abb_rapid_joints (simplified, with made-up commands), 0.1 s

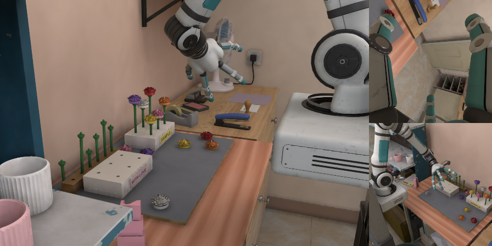R joints 5 10 134 -68 68 -148, 396 -245 318, -13 -85 -50, -96 -2 29, 158, tips 0 -90 147, 85 -28 147, 53 73 147, -53 73 147, -85 -28 147. Torso joints 843. Base. Camera 102 824 521, 33 -89 -32, -94 -35 1
MoveAbsJ [5.0,10.4,134.0,-68.5,67.8,-148.3], v10, fine, tool0;
g_MoveTo 158.1;
Set_thumb [0.0,-89.7,146.7];
Set_index [85.3,-27.8,146.7];
Set_middle [52.8,72.7,146.7];
Set_ring [-52.8,72.7,146.7];
Set_little [-85.3,-27.8,146.7];
Set_torso [842.7];
Set_base [0.0,0.0,0.0];

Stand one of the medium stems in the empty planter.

MoveAbsJ [5.3,12.2,130.9,-65.4,67.6,-146.6], v150, fine, tool0;
g_MoveTo 152.3;
Set_thumb [0.0,-83.0,146.7];
Set_index [78.6,-25.2,146.7];
Set_middle [48.7,67.1,146.7];
Set_ring [-48.7,67.1,146.7];
Set_little [-78.6,-25.7,146.7];
